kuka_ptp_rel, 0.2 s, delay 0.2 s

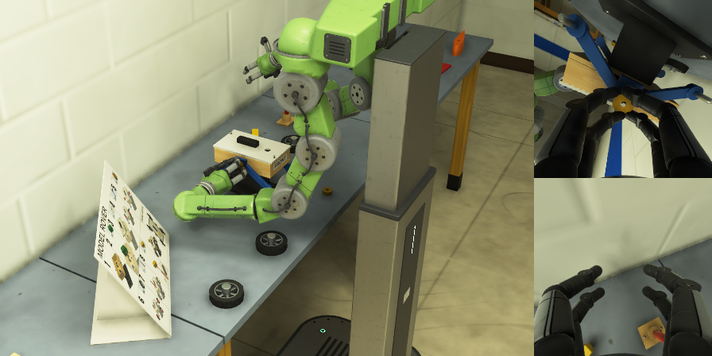R joints 29 -11 53 69 26 -72 102, 614 -470 185, 71 -29 -64, -38 -93 0, 57, tips 18 -36 146, 18 36 147, -18 37 147, -18 -37 146. L joints 15 -17 27 70 136 -133 -116, 382 28 130, 0 -100 0, 90 0 -43, 1, tips 22 4 144, 18 -12 147, -18 -3 144, -18 10 146. Torso joints 749. Base. Camera -684 1652 1293, 43 -73 -53, -86 -51 0

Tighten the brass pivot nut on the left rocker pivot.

L: PTP_REL {A1 0.14, A2 0.09, A3 0.01, A4 -0.09, A5 0.13, A6 -0.24, A7 0.17}
L: GRIP(24.7)
L: SET_thumb({thumb_x -1.0, thumb_y 4.8, thumb_z 0.6})
L: SET_index({index_x 0.0, index_y -3.3, index_z 0.4})
L: SET_middle({middle_x 0.0, middle_y -4.9, middle_z 0.3})
L: SET_ring({ring_x 0.0, ring_y 3.7, ring_z 0.5})
